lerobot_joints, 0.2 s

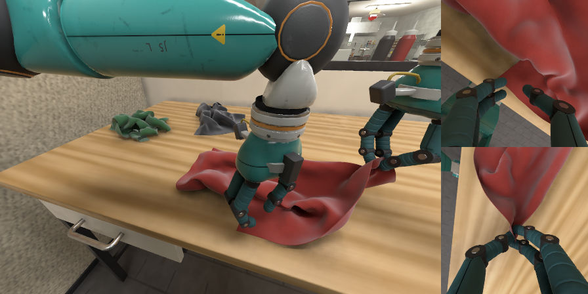R joints 70 55 -59 100 80 -92 36, 464 -203 908, 0 -1 -100, 94 35 0, 0, tips 0 -7 144, 12 5 146, -12 -4 144. L joints 74 28 -73 103 -109 89 34, 363 -3 843, 0 -1 -100, 59 -81 0, 26, tips 0 22 145, 12 -20 146, -12 -21 146. Torso joints 486. Base. Head 14 32. Camera 195 22 1065, 82 21 -53, 24 -97 0
{"right_j1.pos": 69.9, "right_j2.pos": 55.4, "right_j3.pos": -59.1, "right_j4.pos": 99.6, "right_j5.pos": 80.5, "right_j6.pos": -92.1, "right_j7.pos": 36.3, "right_grip.pos": 0, "right_thumb_x.pos": 0.0, "right_thumb_y.pos": -6.6, "right_thumb_z.pos": 144.0, "right_index_x.pos": 11.5, "right_index_y.pos": 5.0, "right_index_z.pos": 146.4, "right_middle_x.pos": -11.5, "right_middle_y.pos": -4.2, "right_middle_z.pos": 144.3, "left_j1.pos": 74.2, "left_j2.pos": 28.3, "left_j3.pos": -72.7, "left_j4.pos": 103.1, "left_j5.pos": -108.6, "left_j6.pos": 89.1, "left_j7.pos": 34.2, "left_grip.pos": 20, "left_thumb_x.pos": 0.0, "left_thumb_y.pos": 22.2, "left_thumb_z.pos": 145.4, "left_index_x.pos": 11.5, "left_index_y.pos": -20.4, "left_index_z.pos": 146.2, "left_middle_x.pos": -11.5, "left_middle_y.pos": -20.8, "left_middle_z.pos": 146.1, "t1.pos": 486.2, "forward.pos": 0.0, "left.pos": 0.0, "turn_left.pos": 0.0, "pan.pos": 14.0, "tilt.pos": 32.0}

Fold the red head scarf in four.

{"right_j1.pos": 69.9, "right_j2.pos": 55.4, "right_j3.pos": -59.1, "right_j4.pos": 99.6, "right_j5.pos": 80.5, "right_j6.pos": -92.1, "right_j7.pos": 36.4, "right_grip.pos": 0, "right_thumb_x.pos": 0.0, "right_thumb_y.pos": 22.6, "right_thumb_z.pos": 124.1, "right_index_x.pos": 11.5, "right_index_y.pos": -20.3, "right_index_z.pos": 131.1, "right_middle_x.pos": -11.5, "right_middle_y.pos": -24.4, "right_middle_z.pos": 130.4, "left_j1.pos": 73.8, "left_j2.pos": 28.1, "left_j3.pos": -73.1, "left_j4.pos": 102.4, "left_j5.pos": -109.1, "left_j6.pos": 88.6, "left_j7.pos": 33.8, "left_grip.pos": 21, "left_thumb_x.pos": 0.0, "left_thumb_y.pos": 22.5, "left_thumb_z.pos": 145.4, "left_index_x.pos": 11.5, "left_index_y.pos": -20.8, "left_index_z.pos": 146.3, "left_middle_x.pos": -11.5, "left_middle_y.pos": -21.2, "left_middle_z.pos": 146.2, "t1.pos": 486.2, "forward.pos": 0.0, "left.pos": 0.0, "turn_left.pos": 0.0, "pan.pos": 14.0, "tilt.pos": 32.0}
